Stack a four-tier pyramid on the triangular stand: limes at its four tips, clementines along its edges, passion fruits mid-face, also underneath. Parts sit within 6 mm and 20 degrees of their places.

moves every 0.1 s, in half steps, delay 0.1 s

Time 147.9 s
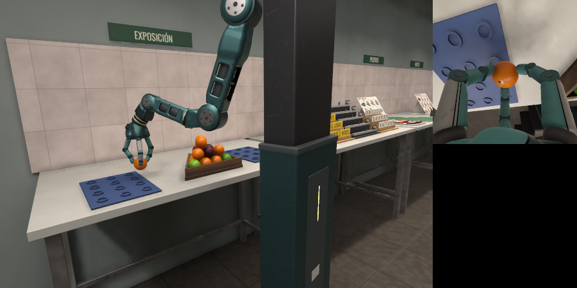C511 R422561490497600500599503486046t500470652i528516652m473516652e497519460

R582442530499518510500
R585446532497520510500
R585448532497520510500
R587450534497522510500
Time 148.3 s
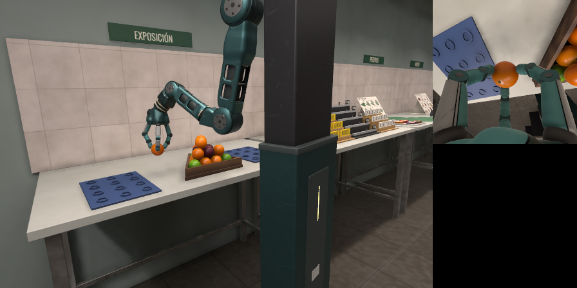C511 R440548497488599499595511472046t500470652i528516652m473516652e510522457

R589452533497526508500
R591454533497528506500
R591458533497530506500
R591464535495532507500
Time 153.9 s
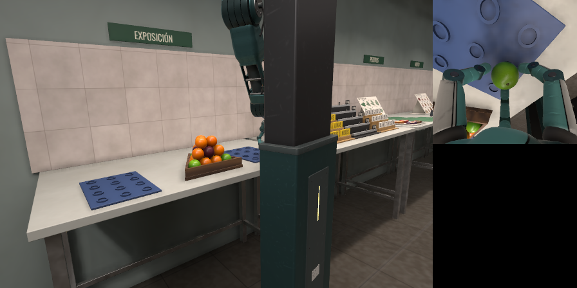C511 R564573559486599505554512416057t500463652i532518652m468518652e547512485

Rt500504500i496498500m504498500
R500500500t500504500i501500500m504498500
Rt500501500i497499499m502499499
Rt500504499i493496498m506496498
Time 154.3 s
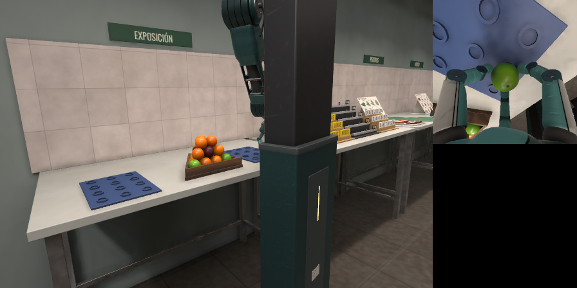C511 R564573559486599505554512416051t500466652i530518653m471517653e547512485

Rt500507497i488493496m511494496
Rt500508497
R500498500
R494486497
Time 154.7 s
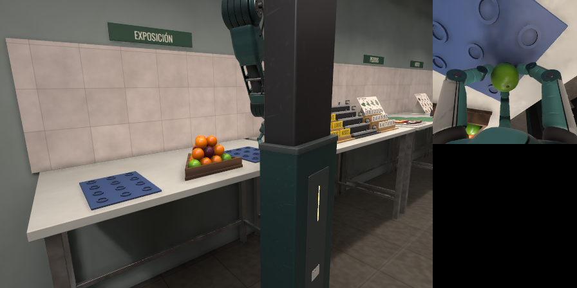C511 R564573559486599505554512416049t500467652i529516652m472516652e547512485

R483472492
R461454481500498498500
R442438469500496496500
R427434461499494494500
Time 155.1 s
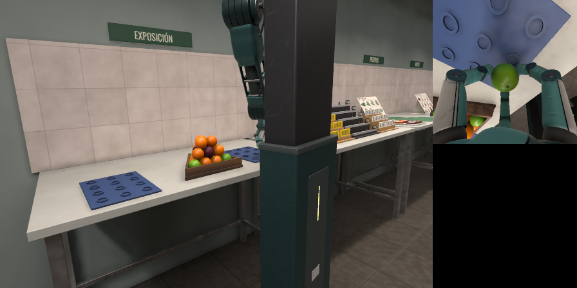C511 R558566556487599505555512417048t500468651i528516652m472516652e544514482

R418436458499492494500
R414438456499490492500
R414440456499490492500
R412444457499490492500
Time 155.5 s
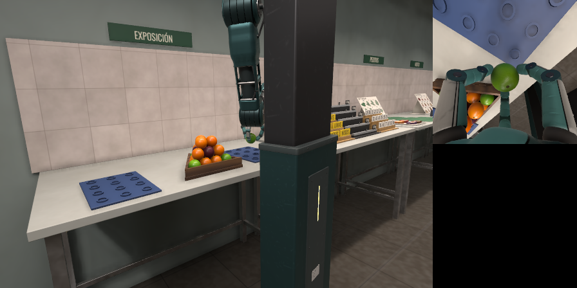C511 R540552547492600505560508421048t500468651i528516652m472516652e534519473

R410448455499490492500
R410452455499492492500
R408454453499492492500
R405458451499490492500
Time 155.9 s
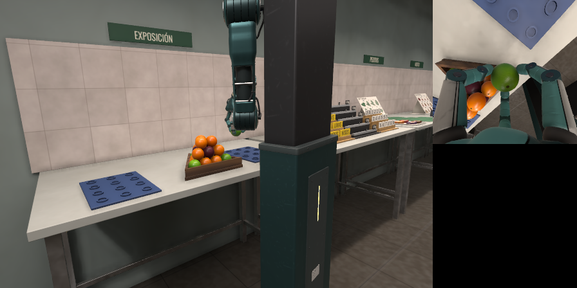C511 R521541536499600504566504425048t500468651i528516652m472516652e527522467

R405464451499490492500
R403472452497492492500
R403482452497492492500
R412496457500494496500
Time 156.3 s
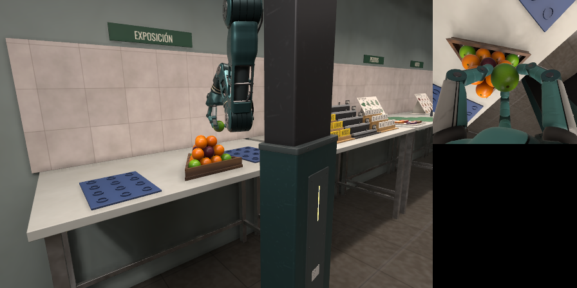C511 R500534525506600504571499429048t500468651i528516652m472516652e520522465

R427510461
R452520474
R474522487
R489518495
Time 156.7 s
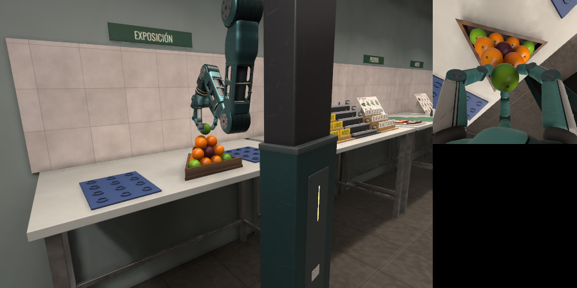C511 R486536518507600504572498430048t500468651i528516652m472516652e517523461

R498514498t500505499i492496498m508496498
Rt500502499i497499499m503499499
Rt500499500i501500500m499500500
Rt500499500i501501500m499501500
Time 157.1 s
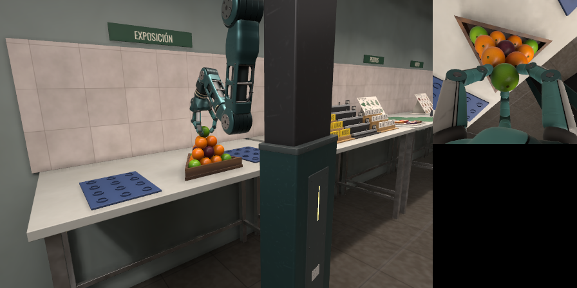C511 R486539518507600504572498431049t500467652i529517652m472516652e518523458

Rt500498500i501501500m499501500
hold
hold
hold
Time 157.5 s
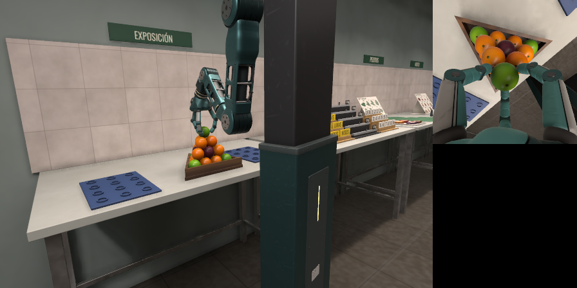C511 R486539518506600504572498431053t500465652i530517652m470517652e518523458

R498486500t500501500
R496470499500498498500t500498500i502501500m498501500
R489454491500494498500t500492500i508504500m492505500
R477448481500488500500t500486500i513507500m487508500
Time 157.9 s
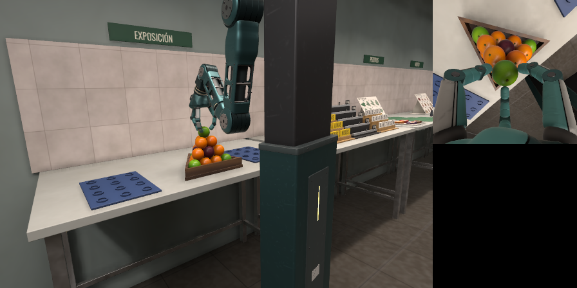C511 R485534517507600504573497431056t500464652i531518652m469518652e517523461

R455462461500480500500t500488500
R437484443498474500500t500493501i507504500m493504500
R432510438498468500500t500497501
R434528442500464500500
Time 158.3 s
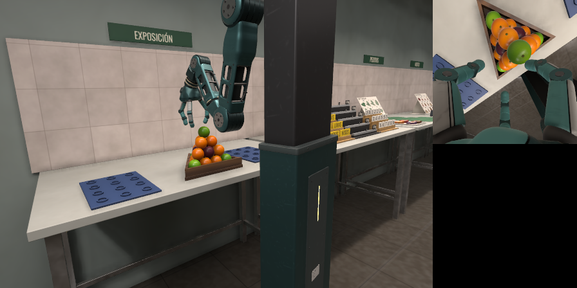C511 R474528508506600505583498444083t500450652i543525652m457525652e511521464

R439524445500464500500
R443510449498468502500
R457500461498478502500
R471496475
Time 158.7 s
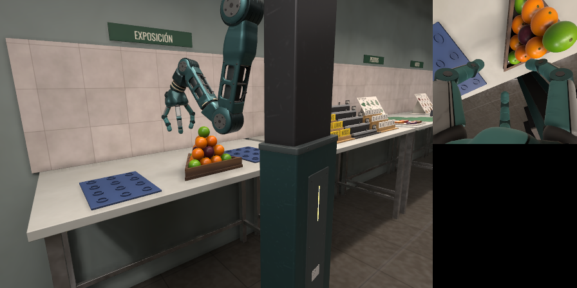C511 R461532496505600506594497467084t500449653i544525652m457525652e510522459

R484496488
R496498497500498500500
hold
hold
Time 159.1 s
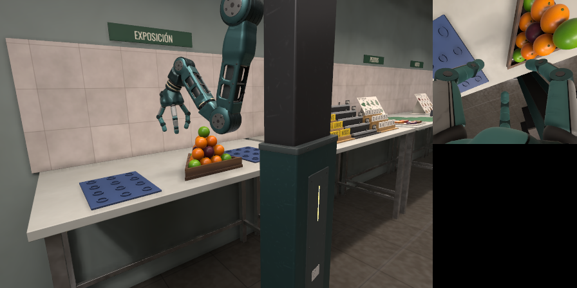C511 R459531494505600507595497470084t500449653i544525652m456525652e509522459

hold
hold
hold
hold
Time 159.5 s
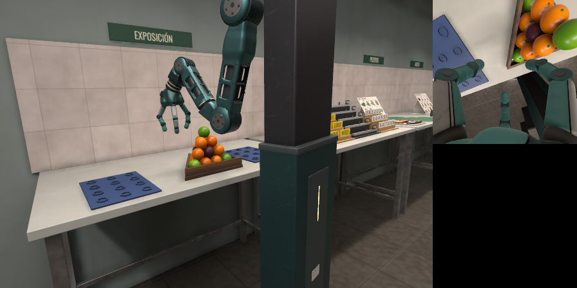C511 R459531494505600507595497470084t500449653i544525652m456525652e509522459

hold
hold
hold
hold
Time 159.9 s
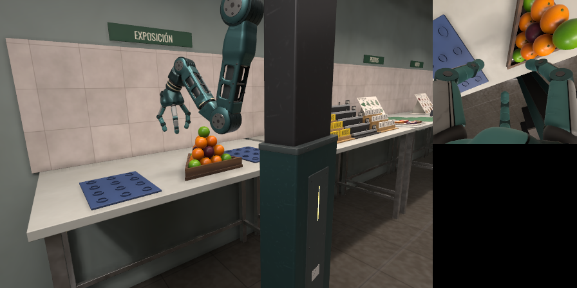C511 R459531494505600507595497470084t500449653i544525652m456525652e509522459

done
